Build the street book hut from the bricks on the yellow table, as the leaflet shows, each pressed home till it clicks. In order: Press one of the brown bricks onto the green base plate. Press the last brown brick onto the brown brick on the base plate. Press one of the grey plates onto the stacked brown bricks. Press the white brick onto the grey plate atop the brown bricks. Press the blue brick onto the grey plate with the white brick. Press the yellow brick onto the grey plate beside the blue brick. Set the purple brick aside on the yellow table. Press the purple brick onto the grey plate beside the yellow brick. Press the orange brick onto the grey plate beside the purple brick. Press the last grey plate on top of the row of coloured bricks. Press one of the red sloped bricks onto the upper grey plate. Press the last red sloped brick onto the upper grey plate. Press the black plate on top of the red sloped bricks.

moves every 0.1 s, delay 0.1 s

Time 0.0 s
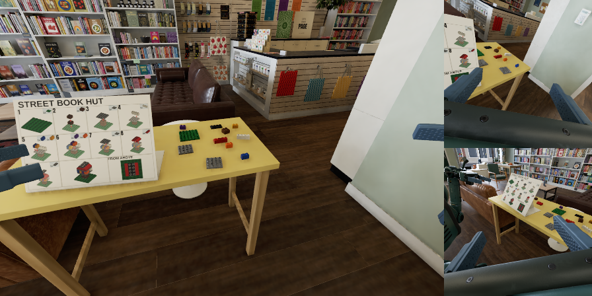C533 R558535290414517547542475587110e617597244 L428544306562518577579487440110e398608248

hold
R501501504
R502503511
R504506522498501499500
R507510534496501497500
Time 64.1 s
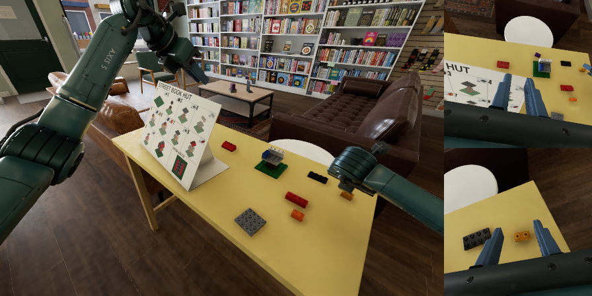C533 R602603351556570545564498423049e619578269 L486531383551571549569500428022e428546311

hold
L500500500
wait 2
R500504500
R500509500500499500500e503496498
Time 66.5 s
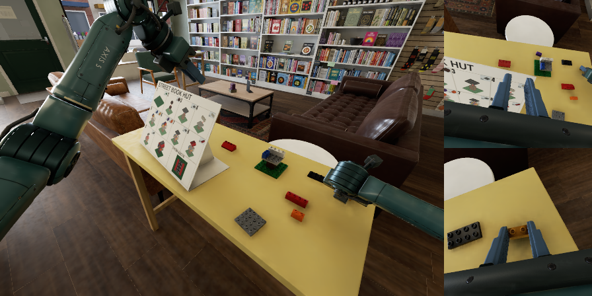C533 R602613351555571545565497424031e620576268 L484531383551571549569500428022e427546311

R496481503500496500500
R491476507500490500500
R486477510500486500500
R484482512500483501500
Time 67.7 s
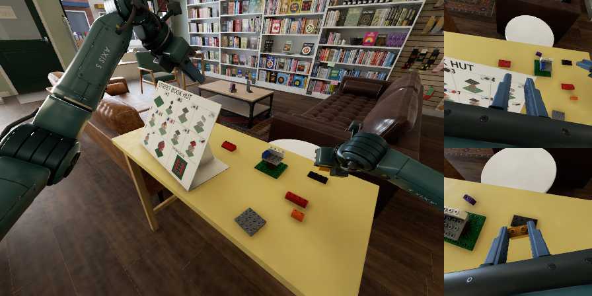C533 R583595365517571568598498479031e622569270 L484531383551571549569500428022e427546311

R480493513500482501500
R480494513500482501500
R480494512500482500500
R480494512500482500500
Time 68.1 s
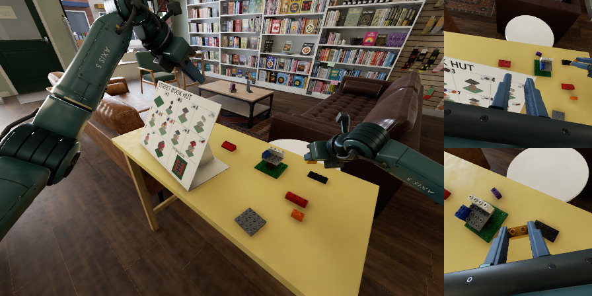C533 R574592370497571570600498506031e621569273 L484531383551571549569500428022e427546311

R479496512500482500500e494494511
R479496512500482500500e493494512
R480496511500482500500e491499512
R479497511500482500500e489501513
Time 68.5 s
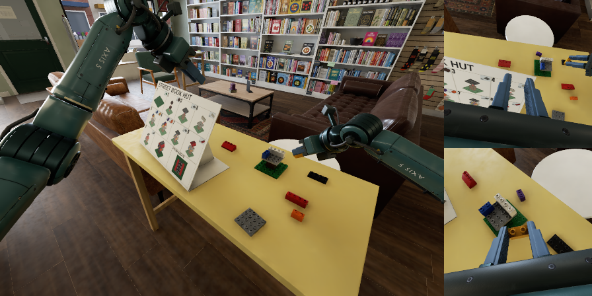C533 R565590376478572566594498534031e618567277 L484531383551571549569500428022e427546311

R479497512500483500500
R480498511500482500500
R480500511500482500500
R480500511501483500500
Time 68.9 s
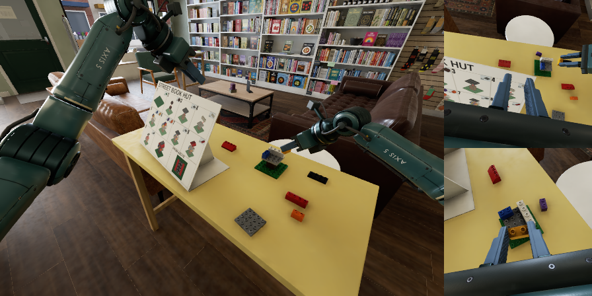C533 R555589381460572557581499558031e612567284 L484531383551571549569500428022e427546311

R480502511501484500500
R481505511500486500500
R485508509500490499500
R492510505
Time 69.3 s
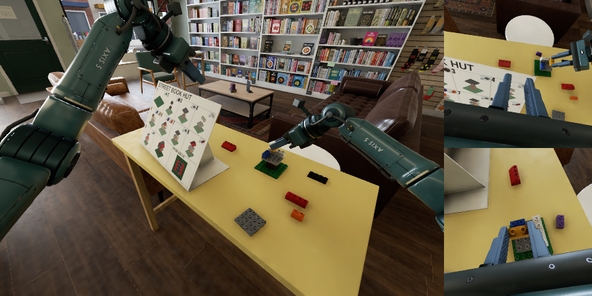C533 R547591386448572547566499575031e604567291 L484531383551571549569500428022e427546311

R497508502500499500500
hold
hold
hold
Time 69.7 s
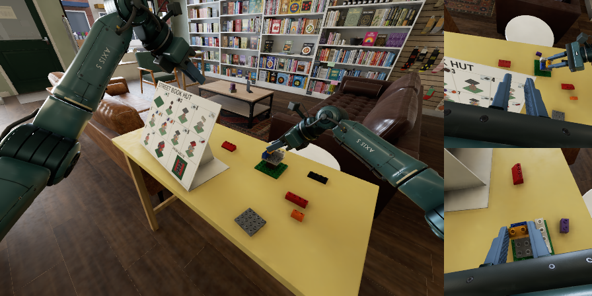C533 R545593387448572545564498577031e601568293 L484531383551571549569500428022e427546311

R500502499
R500504498
R500506499
R500507500
R499509500
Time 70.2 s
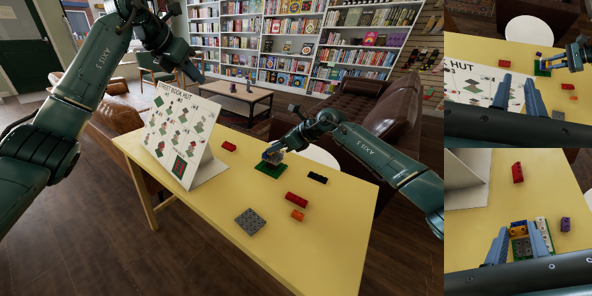C533 R545595386448572546564498576031e602569292 L484531383551571549569500428022e427546311

R499509501
R499508501
R499507501500501500500
R500506501
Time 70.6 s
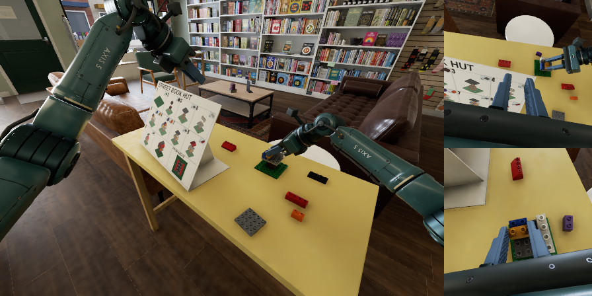C533 R545599386448572545564498577031e601570292 L484531383551571549569500428022e427546311

R500504500
R500503500
hold
hold
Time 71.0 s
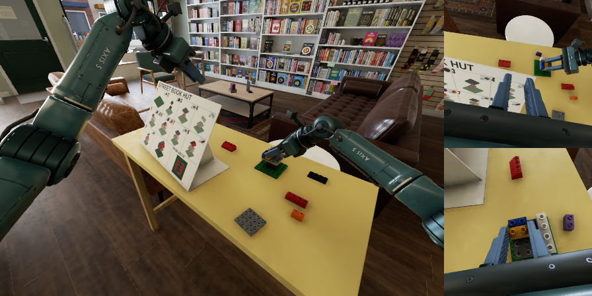C533 R545600387448572546565498576031e601571292 L484531383551571549569500428022e427546311

R500501500
R500499500
R500498500
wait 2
R501501500
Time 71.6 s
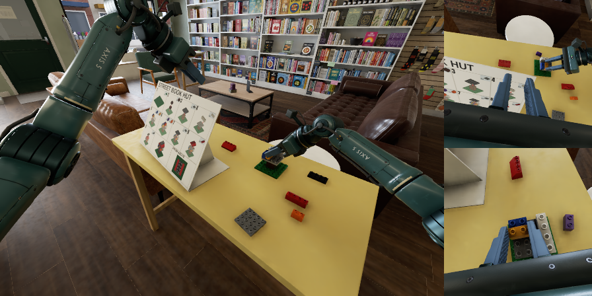C533 R545600387448572546565498576031e601571292 L484531383551571549569500428022e427546311

R501502500
R500502500
hold
R500501500
hold
R500501500
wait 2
R500502500
